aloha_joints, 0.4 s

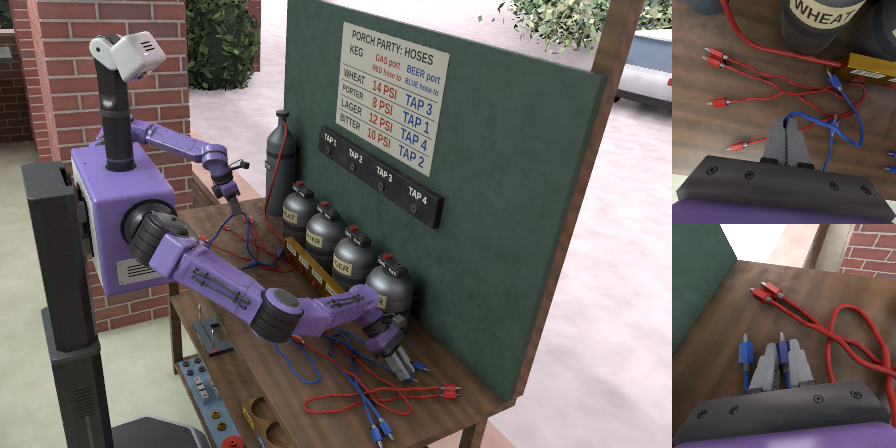R joints 59 52 98 77 1 89 78, 602 -480 21, 32 -63 -70, -89 -45 0, 18. L joints 107 81 63 130 47 80 30, 452 301 149, 34 0 -94, -1 -100 0, 6. Torso joints 758. Base. Camera -166 -1292 984, 48 75 -45, 86 -50 8
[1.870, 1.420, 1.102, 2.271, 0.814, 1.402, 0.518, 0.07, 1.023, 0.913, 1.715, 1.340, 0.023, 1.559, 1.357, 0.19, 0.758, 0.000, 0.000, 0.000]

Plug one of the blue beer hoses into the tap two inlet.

[1.758, 1.533, 0.984, 2.192, 0.755, 1.156, 0.493, 0.00, 1.023, 0.913, 1.715, 1.340, 0.022, 1.560, 1.357, 0.00, 0.758, 0.000, 0.000, 0.001]
